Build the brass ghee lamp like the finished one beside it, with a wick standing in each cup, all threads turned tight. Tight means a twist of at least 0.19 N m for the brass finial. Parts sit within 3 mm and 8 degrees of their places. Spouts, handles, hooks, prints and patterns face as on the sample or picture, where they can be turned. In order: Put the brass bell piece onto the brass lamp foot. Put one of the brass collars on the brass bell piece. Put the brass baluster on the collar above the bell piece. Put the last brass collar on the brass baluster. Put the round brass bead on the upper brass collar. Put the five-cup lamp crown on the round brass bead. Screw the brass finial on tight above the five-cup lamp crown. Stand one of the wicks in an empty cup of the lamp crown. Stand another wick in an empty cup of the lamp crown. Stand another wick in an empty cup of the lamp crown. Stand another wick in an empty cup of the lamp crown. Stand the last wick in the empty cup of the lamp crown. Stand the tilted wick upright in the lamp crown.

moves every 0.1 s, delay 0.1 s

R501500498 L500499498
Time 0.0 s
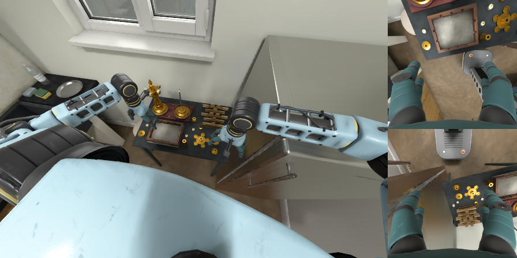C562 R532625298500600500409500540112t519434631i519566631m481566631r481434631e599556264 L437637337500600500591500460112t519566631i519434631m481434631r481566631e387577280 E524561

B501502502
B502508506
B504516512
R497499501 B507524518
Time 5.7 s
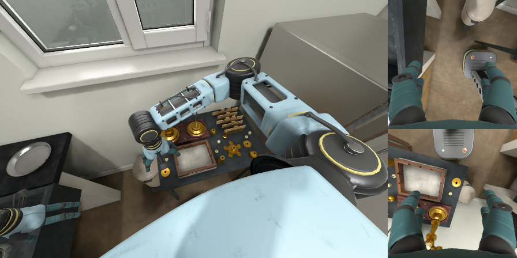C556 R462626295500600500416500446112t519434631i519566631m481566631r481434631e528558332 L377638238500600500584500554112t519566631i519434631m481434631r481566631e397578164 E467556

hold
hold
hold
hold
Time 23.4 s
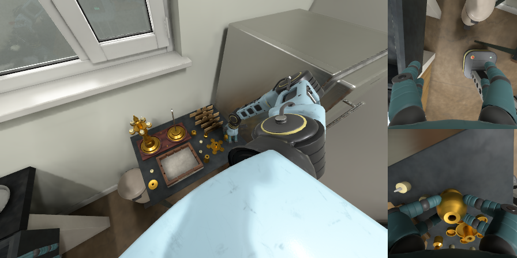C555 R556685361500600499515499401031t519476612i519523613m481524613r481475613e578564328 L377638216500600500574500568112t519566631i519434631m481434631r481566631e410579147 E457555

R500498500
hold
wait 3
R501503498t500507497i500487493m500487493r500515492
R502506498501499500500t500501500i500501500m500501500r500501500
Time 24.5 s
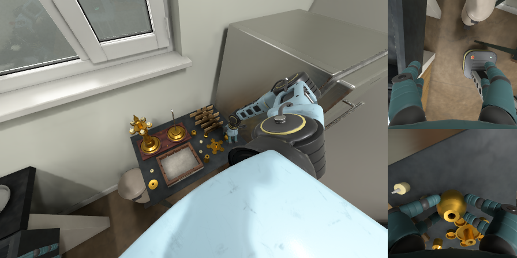C555 R556686361500600500516500401040t519472616i519528617m481528617r481470617e577565329 L377639217500600500574500568112t519566631i519434631m481434631r481566631e410579148 E457555

Rt500496502i500503501r500497501
Rt500496501i500504500m500504500r500498499
Rt500496500i500505500m500504499r500498499
Rt500497500m500504499r500498499
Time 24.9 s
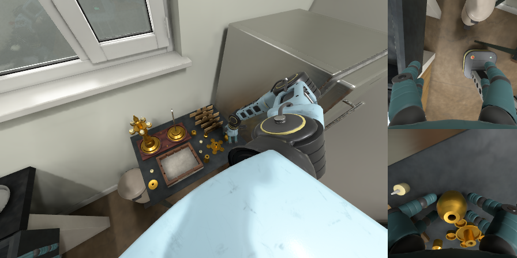C555 R556687361500600500516500401051t519466620i519533620m481534620r481466620e577565329 L377638217500600500574500568112t519566631i519434631m481434631r481566631e410579147 E457555

Rt500498500i500503500r500498500
R500499499
R500494499r500499500
R500486499
R500475500
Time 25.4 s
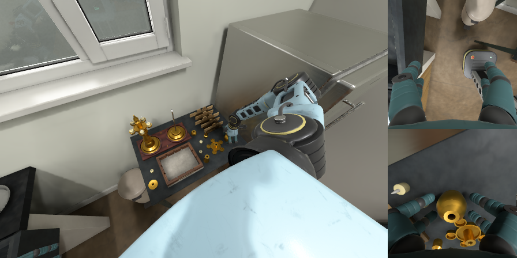C555 R556686361500600500516500401056t519464620i519536620m481537619r481464620e577565329 L377638217500600500574500568112t519566631i519434631m481434631r481566631e410579147 E457555

R500467499
R500468499
R501475499
R501486499
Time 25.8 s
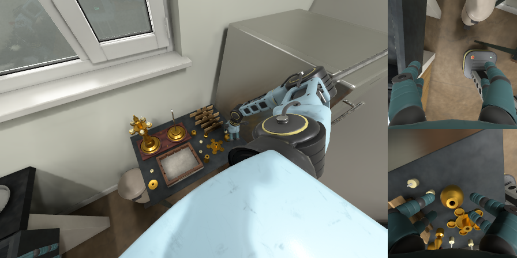C555 R556676361500600501516500401057t519464620i519536620m481537619r481463620e583559326 L377638217500600500574500568112t519566631i519434631m481434631r481566631e410579147 E457555

hold
hold
hold
hold
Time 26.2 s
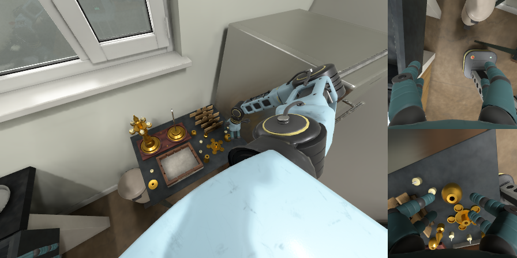C555 R556673361500600500516500401057t519464620i519536620m481537619r481463620e585557324 L377638217500600500574500568112t519566631i519434631m481434631r481566631e409579148 E457555

Rt500499500i500501500m500501500
Rt500495504i500505504m500505504r500495504
Rt500486509i500514509m500514509r500486509
Rt500481511i500520511m500520511r500480511
Rt500477507i500523508m500523508r500477508
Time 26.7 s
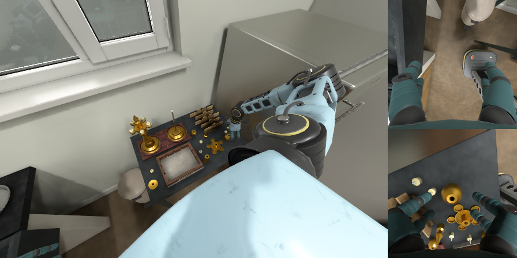C555 R556673361500600500516500401076t519453626i519545626m481546625r481455626e585557324 L377638217500600500574500568112t519566631i519434631m481434631r481566631e410579147 E457555

Rt500485503m500515504
Rt500492500i500510501m500509501r500490501
Ri500504500m500504500r500496500
hold
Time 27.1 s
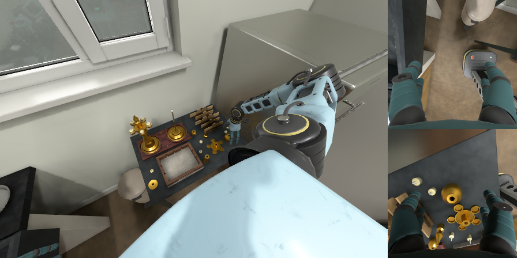C555 R556673361500600500516500401112t518434631i519566631m481565631r481434631e585557324 L377638217500600500574500568112t519566631i519434631m481434631r481566631e410579147 E457555

Rt500506500i500494500m500494500r500506500
R500499499500499498500t500512500i500488500m500488500r500512500
R500498499501498495500t500512500m500488500
R500496500502496490500t500511499i500490499m500489499r500510499
R500495500503494485500t500511500i500490500m500489500r500510500
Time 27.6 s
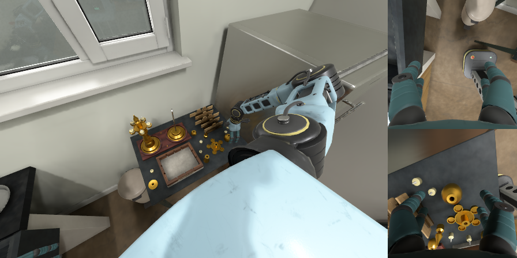C555 R556673361503600500517500402095t518445631i519556632m481556631r481444632e584557325 L377638217500600500574500568112t519566631i519434631m481434631r481566631e409579147 E457555

R500494500505491479500t500512500i500489500m500488500r500511500
R500493501507489474500t500505500i500489500m500495500r500511500
R499493501509487472500t500505500i500496500m500495500r500504500
R498493501511487471500i500496500m500496500r500504500
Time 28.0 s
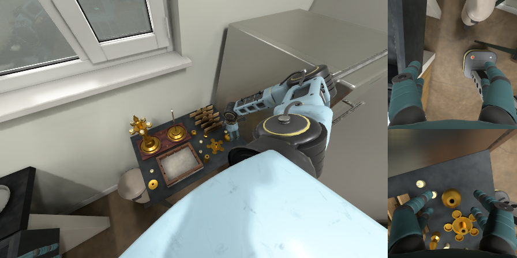C555 R557671361525597506527500404071t518458631i519545632m481544631r481455632e581559327 L377638217500600500574500568112t519566631i519434631m481434631r481566631e409579147 E457555

R498494500512487471500t500503500i500496500m500495500r500504500e472517515
R498495499513488472500t500510499i500484499m500485499r500516499e468519515
R499497499512489475500t500504500i500496500m500495500r500504500
R500499498511490479500t500498500i500502500m500502500r500498500
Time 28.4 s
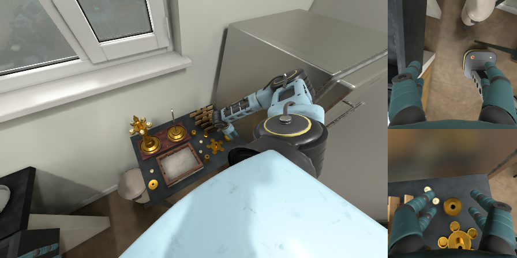C555 R557669362554581525542500409059t518463631i519538631m481538631r481462631e573565332 L377638217500600500574500568112t519566631i519434631m481434631r481566631e410579147 E457555

R501500498508493485500i500506500r500494500
R500501498505495491500t500496500
R501501499503498495500
hold
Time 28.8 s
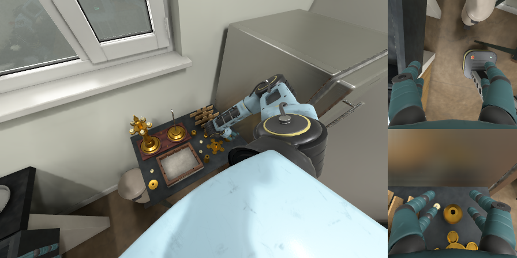C555 R557668362566565539550500414062t518461631i519539631m481539631r481461631e565570334 L377639217500600500574500568112t519566631i519434631m481434631r481566631e410579147 E457555

hold
hold
R500503499
R500507499
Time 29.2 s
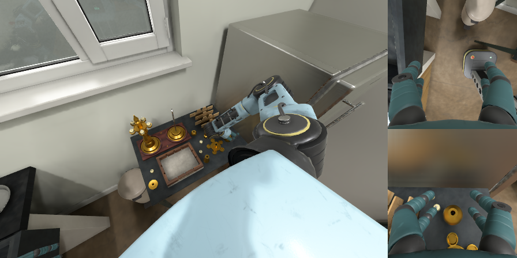C555 R557668362567563540551500414063t518460631i519539631m481539631r481461631e564571334 L377639217500600500574500568112t519566631i519434631m481434631r481566631e410579147 E457555

R501515499
R501521499500499500500
R501524499
R500523499
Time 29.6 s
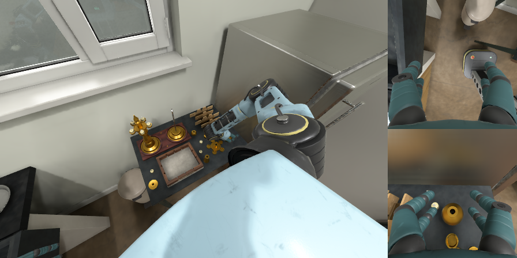C555 R557674362567563540551500414063t518460631i519539631m481539631r481461631e562574334 L377639217500600500574500568112t519566631i519434631m481434631r481566631e410579147 E457555

R500518499
R500512499t500506500i500494500m500494500r500506500
R500507499t500503500i500495500m500495500r500505500
Rt500514498i500478496m500478496r500522496
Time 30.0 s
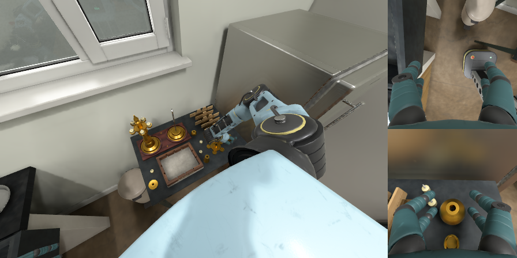C555 R557680362567563540551500414058t518463631i519537631m481537631r481463631e558579333 L377639217500600500574500568112t519566631i519434631m481434631r481566631e410579147 E457555

Rt500505500i500495500m500495500r500505500
Rt500505500i500497500m500501500r500499500
Rt500507499i500489498m500484497r500516497
Rt500518495i500472490m500468490r500532490
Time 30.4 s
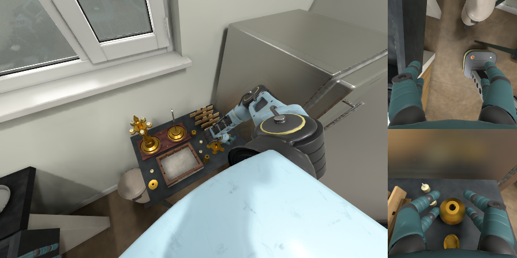C555 R557681362567563540552500414041t518471631i519528631m481533631r481467631e557579333 L377639217500600500574500568112t519566631i519434631m481434631r481566631e410579147 E457555

Rt500521493i500466485m500461485r500539485
Rt500493502i500512503m500496500r500503500
Rm500496500r500503500
Rm500495500r500504500
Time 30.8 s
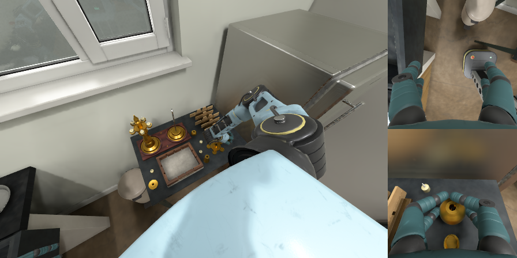C555 R557681362566563540552500414013t519481629i519510626m481532631r481468631e557579333 L377639217500600500574500568112t519566631i519434631m481434631r481566631e410579147 E457555

Rm500493500r500506500
Rr500507499
Rm500492499
Rm500491499r500508499
Rm500490499r500509499
Rr500510498
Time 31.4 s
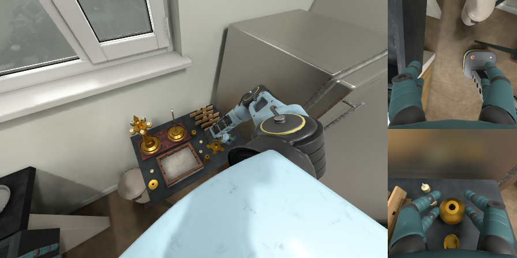C555 R557681362567563540552500414040t518472631i519528631m481532632r481468632e557579333 L377639217500600500574500568112t519566631i519434631m481434631r481566631e410579147 E457555

Rm500489498
Rr500511498
Rm500489498r500512498
Rm500488498r500513498
Rr500514497
Rm500487497
Rr500515497
Rm500486497r500516497
hold
R501499499m500485496r500517496
R501496499r500518496
R501493500499500500500m500484496
R501490500r500519496
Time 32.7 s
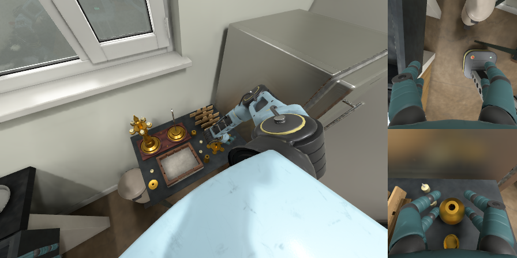C555 R557681362566563540552500414040t518472631i519528631m481531631r481468632e558579333 L377639217500600500574500568112t519566631i519434631m481434631r481566631e410579147 E457555

R500489500m500483496r500520495
R500492499
Rm500482496r500521495
hold
